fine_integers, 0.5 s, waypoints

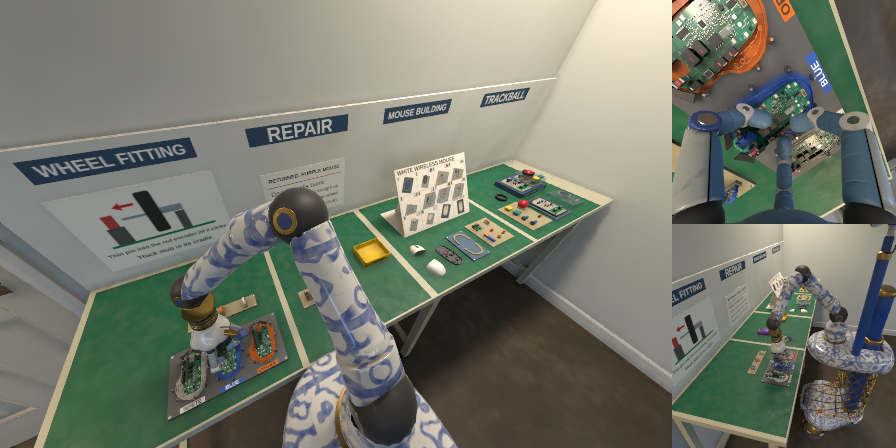R 360 284 886, -19 7 -98, -38 92 14, 24, tips 0 -23 133, 14 8 131, -18 11 133. Base. Camera 15 112 1563, 67 -35 -66, -46 -89 0
35971,28373,88598,5926,-29078,-1557,2429,0,-2320,13306,1388,792,13103,-1830,1082,13319,0,0,0

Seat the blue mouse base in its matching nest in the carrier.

36130,28287,88328,6126,-27812,-1559,872,0,-1942,13087,1347,794,13105,-1581,714,13113,0,6,0
